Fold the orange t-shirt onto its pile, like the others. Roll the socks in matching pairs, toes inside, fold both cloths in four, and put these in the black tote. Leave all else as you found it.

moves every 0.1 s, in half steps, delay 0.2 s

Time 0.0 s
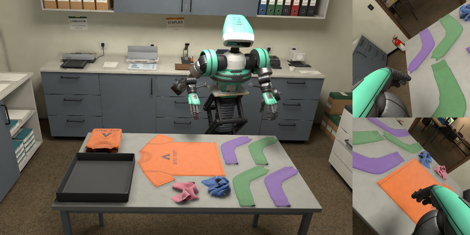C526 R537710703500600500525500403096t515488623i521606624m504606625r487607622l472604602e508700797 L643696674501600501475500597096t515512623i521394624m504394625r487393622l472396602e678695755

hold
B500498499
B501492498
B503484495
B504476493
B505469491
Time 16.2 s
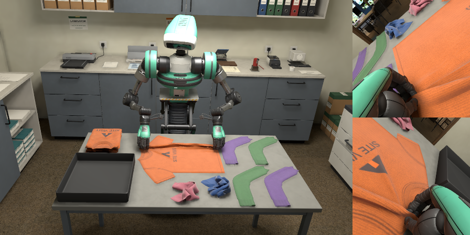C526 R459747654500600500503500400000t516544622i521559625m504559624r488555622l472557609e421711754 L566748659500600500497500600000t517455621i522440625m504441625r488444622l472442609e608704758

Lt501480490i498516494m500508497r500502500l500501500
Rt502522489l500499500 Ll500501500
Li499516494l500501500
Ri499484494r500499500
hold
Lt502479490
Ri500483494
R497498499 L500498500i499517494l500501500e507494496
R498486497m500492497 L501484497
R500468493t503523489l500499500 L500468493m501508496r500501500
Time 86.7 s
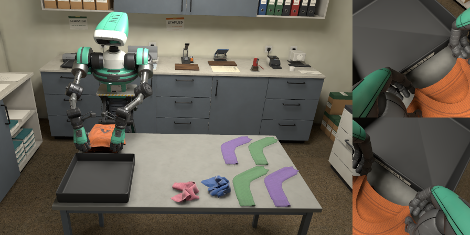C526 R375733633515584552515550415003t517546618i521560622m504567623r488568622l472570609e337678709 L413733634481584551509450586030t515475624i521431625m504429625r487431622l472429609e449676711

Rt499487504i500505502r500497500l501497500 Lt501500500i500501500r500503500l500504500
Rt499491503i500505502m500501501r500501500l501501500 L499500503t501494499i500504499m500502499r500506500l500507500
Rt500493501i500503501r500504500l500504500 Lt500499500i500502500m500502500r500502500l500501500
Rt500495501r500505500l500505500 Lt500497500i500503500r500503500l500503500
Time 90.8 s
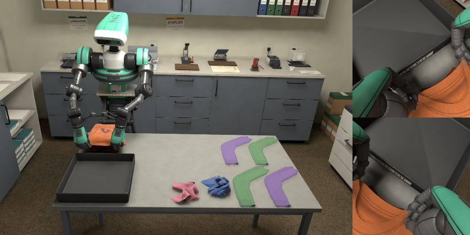C526 R375732633515584552515550415000t516543623i521557626m504555624r488553622l473554609e337679709 L413733635481584551509450586000t514454622i522447625m504447624r487451622l472449610e450678712

R500494500t502520490i499486494m500495498 L501492502
R501484502t502523488i499484493m500496498r500499500 L501482502
R499474503t502518492i499486495m500499500 L501474502
R499468503t502518492m500499500 L501468502t502494498
R499464503l500499500 L500466504
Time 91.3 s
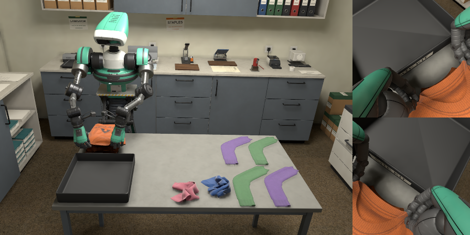C526 R375731633515584552515550415000t515545622i522557625m504550622r488552622l473553609e336679709 L413731635481584551509450586000t514454622i521447625m504447624r487451622l472449610e450678712

R500464504t504517492i498484494m501497499r500499500 L500466507t503491496i499509496m501502499
R500466507t505518491l500499500 L500466507t503487495i499510496m501503499
R500466507498500501500i499483493m501496498l500499500 L500466507498500501500t503485493i498512495m501504498
R499466510497500499500t505519491i500482493r500499500 L501466509t504483491i498513494
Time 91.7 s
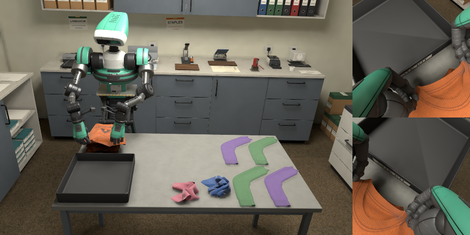C526 R375724634515584552515550415000t513547621i521557626m504552624r488551622l473553609e335678709 L413724635481584550509450586000t514454622i522447625m504447624r487451622l472449610e452677712

R500466512t505520490 L501468513497500499500t504481490i498515493m500506497r500498500l500498500
R498468513499500498500m500495498e478500502 L499466514t504483492i499515494m500505498
R498468513497500499500t504518490i497484493l500499500e471494502 L499468514498500501500t503492496i500510496m500503499e518498503
R500474512e478496502 L500476512498500501500t502500499i501505498m500500501e520496502
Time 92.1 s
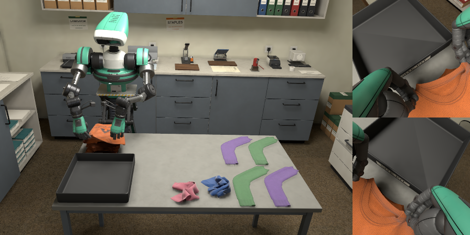C526 R375716636515585550516548414000t515551620i523553625m505553624r488550622l473552609e331679709 L413717638481585549509452587000t513452621i520447625m504447624r487450622l472448609e456679713

R501482509m500493497 L500482507t501506501i501501500m500499501e514496501
L500492504t501505501e506498499
R500496500r500499500
hold
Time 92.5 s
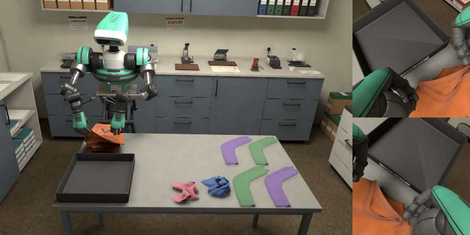C526 R375712638515586549515547413000t514551620i523551624m504553624r488550622l472551609e328679710 L413712640480586548509453588000t514455621i522447625m504447625r487449622l472447610e459678713

Lt500506502i500501501m500502501
Lt500503502m500503501
Lt501505502i500495500m500497500r500494500l500495500
L499500498
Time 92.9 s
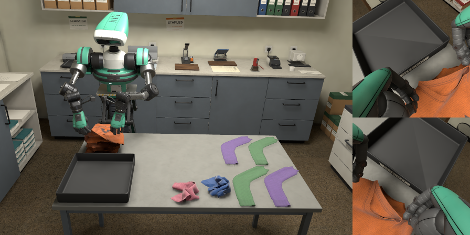C526 R375711638515585550516548413000t514551620i523551624m504553624r488549622l472551609e328679710 L412712640480586548509453588000t514459622i522447626m504446626r487449622l472447610e459678713

L498504497t501501500l500495500
L497506495503498501500t500504500i500495500m500495500r500495500l500494500
L494506494504496502500t500502500i499498500m500497500r500497500l500496500
L494506494503496501500t500506501i499494500m500494500r500494500l500493500
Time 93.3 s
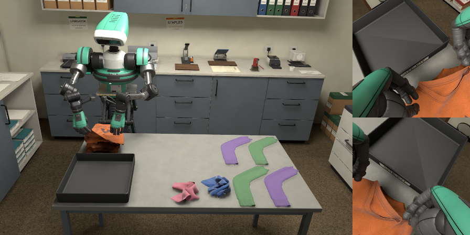C526 R375711638515585550516548413000t514551620i523551624m504553624r488549622l472551609e328679709 L412712639480586548509453588005t515464624i522443626m504444625r487443622l472442610e458678713

L496508493503496501500t500502500i500498500m500498500r500498500l500497500
L496508493t500507500i500493500m500493500r500493500l501493500
L496508493503498501500t500501500i500499500m500499500r500499500l501499500
L496508493503498501500t500506500i500494500m500494500r500494500l500494500
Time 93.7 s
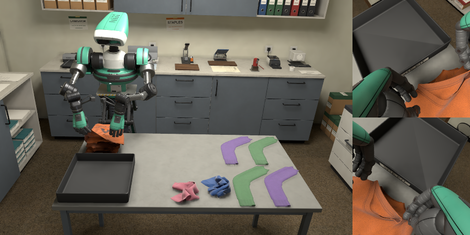C526 R375711638515585550516548413000t514551620i523551624m504553624r488549622l472551609e328679709 L411714638478584550507451587015t515468625i521438626m504438625r487438622l472435610e456677712

L496506493504496502500t500502500i500499500m500498500r500498500l500499500
L494506494t500507500i500493500m500493500r500493500l500493500
L493508493503496501500t501501500i500499500m500499500r500499500l500499500
L496512493t501506500i500494500m500494500r500494500l500494500
